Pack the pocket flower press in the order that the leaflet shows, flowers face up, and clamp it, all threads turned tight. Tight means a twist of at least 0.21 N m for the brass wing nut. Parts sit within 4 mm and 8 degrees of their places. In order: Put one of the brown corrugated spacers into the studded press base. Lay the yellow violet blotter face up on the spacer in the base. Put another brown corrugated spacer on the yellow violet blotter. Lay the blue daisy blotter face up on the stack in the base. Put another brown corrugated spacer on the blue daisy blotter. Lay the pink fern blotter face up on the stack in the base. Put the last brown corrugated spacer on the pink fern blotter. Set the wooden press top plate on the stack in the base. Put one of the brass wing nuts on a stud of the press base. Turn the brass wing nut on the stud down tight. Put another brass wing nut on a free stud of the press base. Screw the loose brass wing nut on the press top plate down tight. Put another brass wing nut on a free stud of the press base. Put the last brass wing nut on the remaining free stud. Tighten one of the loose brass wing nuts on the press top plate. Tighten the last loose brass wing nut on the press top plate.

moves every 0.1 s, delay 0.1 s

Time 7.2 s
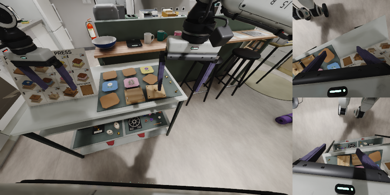C549 R531564320499600500400500504128e597514290 L399578337500600500400500504128e380500264 E502548

hold
B500500506
B500500521
R499500500 L499500499 B500500539
B500500550
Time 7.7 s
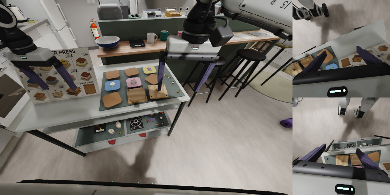C549 R531564320499600500400499504128e598514289 L399578336500600500400500504128e380500266 E502548

B500500550
R500500500 L500500500 B500500541
B500500524
R501500500 B504500508
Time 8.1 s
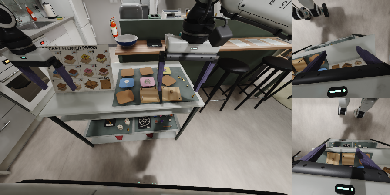C549 R530564320500600500400500504128e598514290 L399578336500600501400500504128e380500265 E502548

R502500500 L501500501 B514500502
B529500504
B543500508
B552501511
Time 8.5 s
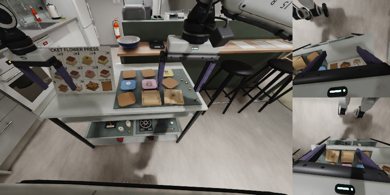C549 R531564321499600500400499504128e597514288 L399578337500600501400500504128e379500263 E502548

B556501512
B556501512
B551500511
B542500509
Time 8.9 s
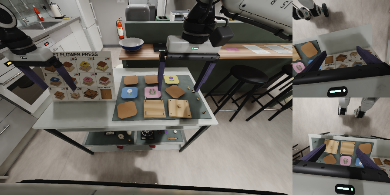C549 R531564320499600500400500504128e598514287 L399578336500600500400500504128e380500262 E502548

B529500506
B513500503
hold
B499500500
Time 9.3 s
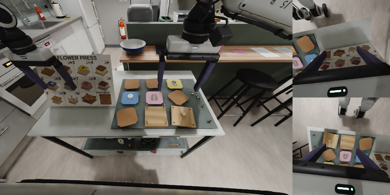C549 R531564320500600499400500504128e597514290 L399578336500600500400500504128e380500264 E502549

B501500500
B503500500
B505500501
B506500501
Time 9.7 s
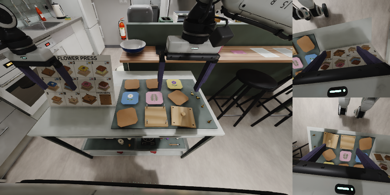C549 R531564320500600500400500504128e597514290 L399578336500600500400500504128e380500264 E502548

B506500501
B506500501
B507500502
B508500502
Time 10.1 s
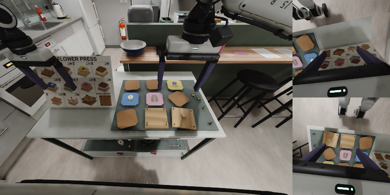C549 R531564320499600500400500504128e597514290 L399578336500600500400500504128e380500264 E502548

B509500502
B509500502
B509500502
B509500502
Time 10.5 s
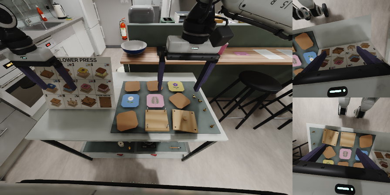C549 R531564320500600500400500504128e597514290 L399578336500600500400500504128e380500264 E502548

B510500502
B511500502
B511500502
B510500502
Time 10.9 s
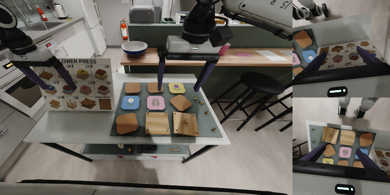C549 R531564320500600500400500504128e597514290 L399578336500600500400500504128e380500264 E502548

B510500502
B511500502
B511500502
B510500502
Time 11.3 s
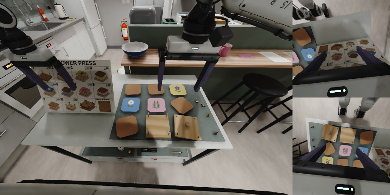C549 R531564320500600500400500504128e597514290 L399578337500600500400500504128e380500264 E502548

B509500502
B509500502
B509500502
B509500502
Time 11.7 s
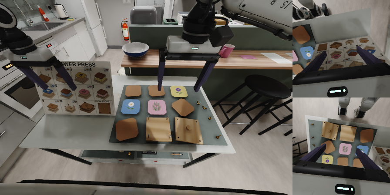C549 R531564320500600500400500504128e597514290 L399578337500600500400500504128e380500264 E502548

B508500502
B507500502
B507500501
B506500501
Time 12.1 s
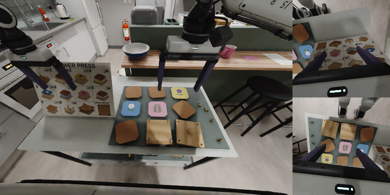C549 R531564320500600500400500504128e597514290 L399578337500600500400500504128e380500264 E502548

B505500501
B504500501
B503500501
B502500500
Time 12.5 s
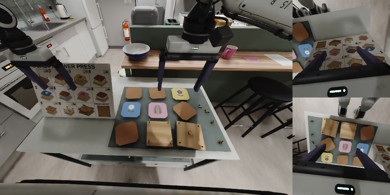C549 R531564320500600500400500504128e597514290 L399578336500600500400500504128e380500264 E502548

hold
hold
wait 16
E497502
E482512
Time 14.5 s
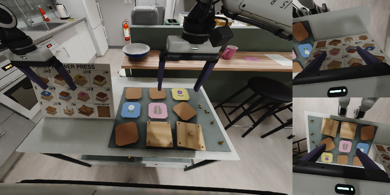C549 R531564320500600500400500504128e597514290 L399578336500600500400500504128e380500264 E502548

E462527
E449536
E455532
hold
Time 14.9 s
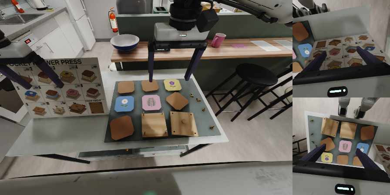C554 R519563325500600500400500492128e589513303 L386576324500600500400500491128e376499250 E495553

hold
hold
hold
hold
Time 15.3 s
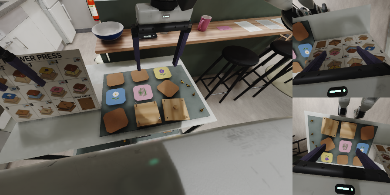C558 R511561327500600500402500482128e582512313 L378575314500600500402500482128e375498239 E490557

hold
R500500501500501500500
R501502503500504500500
R502506507500510500500
R504511513500519500500
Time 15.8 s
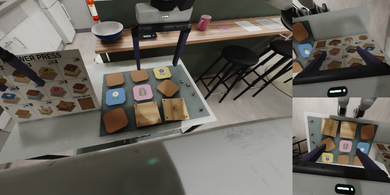C558 R511562328500600500401500487128e582512313 L378575314500600500402500482128e375498239 E490557

R506515519501528500500
R508519526501537501500
R509523530501543501500
R510524531501546501500
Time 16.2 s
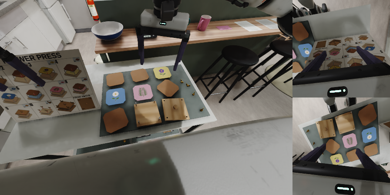C558 R514569338499600500406499534128e584514313 L378575314500600500402500482128e375498240 E490557

R510524532502547501500
R510524532502547501500e500506501
R510524532501547502500
R510524532501547502500
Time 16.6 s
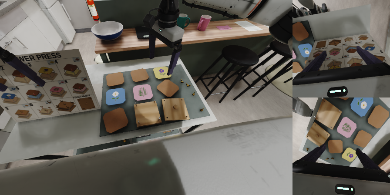C558 R518580352499600502452498587128e584518314 L378575314500600500402500482128e375497239 E490557

R510525532502547502500
R509524532502546502500
R509524532501546502500
R509524532501547502500
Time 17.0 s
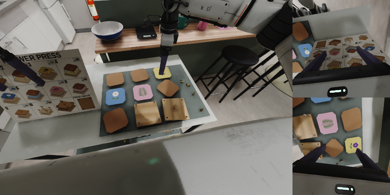C558 R523591366499600504521496598128e582523315 L378575314500600500402500482128e375498239 E490557

R510525532502547503500
R510525532502547503500
R509524531502546503500
R508525528502541503500
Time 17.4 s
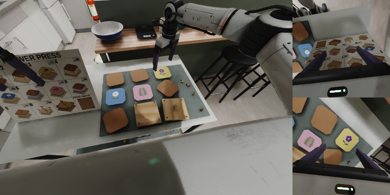C558 R527602380499600506581498559128e575529317 L378575314500600500402500482128e375497239 E490557

R507525524501533503500
R504525515501521502500
R501524507501510500500
R500519503501503500500
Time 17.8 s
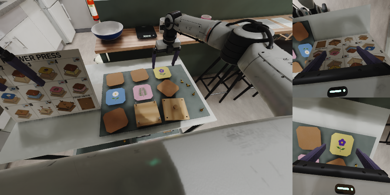C558 R530613388498600507598500520128e567536318 L378575314500600500402500482128e375497239 E490557

R500514501
R500507500
R500502500500500500500
R500500500
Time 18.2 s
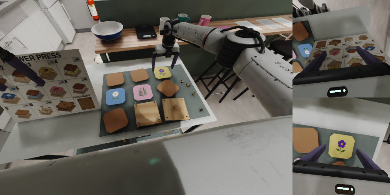C558 R530618389498600508598500519128e565539318 L378575314500600500402500482128e375497239 E490557

hold
hold
hold
L506499499
L513498497
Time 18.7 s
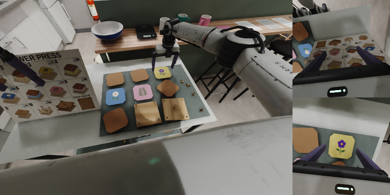C558 R530618389498600508598500519128e565539318 L378575314500600500402500482128e375498239 E490557

L525495495
L536493493
L544492492
L548492491
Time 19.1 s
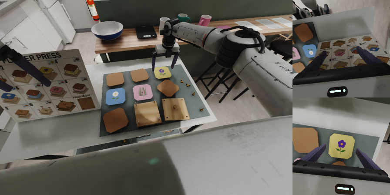C558 R530618389498600508598500519128e565539318 L389573312500600500402500482128e377495238 E490557

L550491490
L550491490
L549491491
L549492491
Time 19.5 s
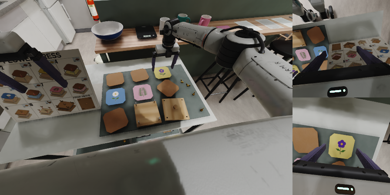C558 R530618389498600508598500519128e565539318 L410569308499600501402499482128e381488240 E490557

L546492491e510493512
L540493492e507497512
L528496494e505499509
L518497496e503501506
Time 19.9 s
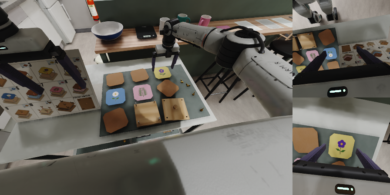C558 R530618389498600508598500519128e565539318 L430566304499600501402499482128e387484245 E490557

L508499498e500502503
L502499500
hold
hold
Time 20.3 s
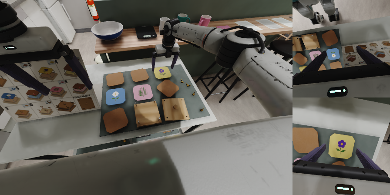C558 R530618389498600508598500519128e565539318 L435565303500600500402500482128e388484246 E490557

hold
L499501501500499500500
L497501503502497500500
L494501506504495499500
L491501509506493498500
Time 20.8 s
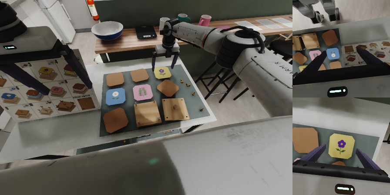C558 R530618389498600508598500519128e565539318 L434566304500600501402500480128e387484246 E490557

L489502512507490497500
L486503514509487497500e491503485
L484503516511484495500e490504481
L482502517512483494500e488508479
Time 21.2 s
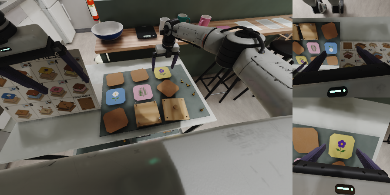C558 R530618389498600508598500519128e565539318 L429566309503599513406507466128e383486241 E490557

L481502519513482492500e486511478
L482501520514480490500e485514476
L484500520516479487500e485517474
L486499520517480485500e484521472
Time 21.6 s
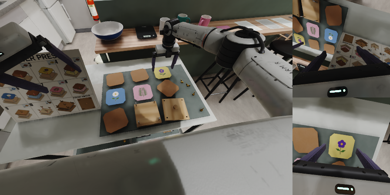C558 R530618389498600508598500519128e565539318 L421567317509594533422527444128e377490231 E490557

L490496520517481482500e485525473
L496494520517482479500e485529474
L502490519518485476500e486533474
L508483519520489475500e488536476
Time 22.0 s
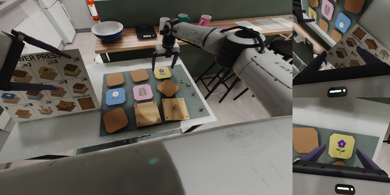C558 R530618389498600508598500519128e565539318 L417566326519578560452561436128e371501219 E490557

L513475519523494477500e490540481
L517468517525499481500e492541485
L519462513526504487500e494540489
L520459509528508493500e497538496
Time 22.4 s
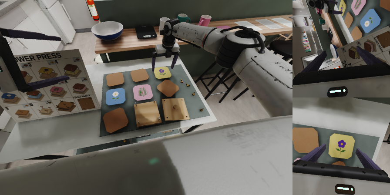C558 R530618389498600508598500519128e565539318 L422555334534544583484590459128e366518210 E490557

L521458506529510500500
L524459500530511506500
L526462495531512510500
L530466490531513513500e501525510
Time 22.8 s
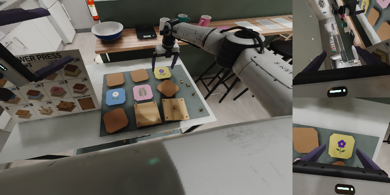C558 R530619389498600508598500519128e565539318 L432537336548505587484599504128e365535210 E490557

L536470484532513515500e502525514
L542477478532514517500e503524517
L546484473532515518500e503521519
L550493468531516519500e504519522
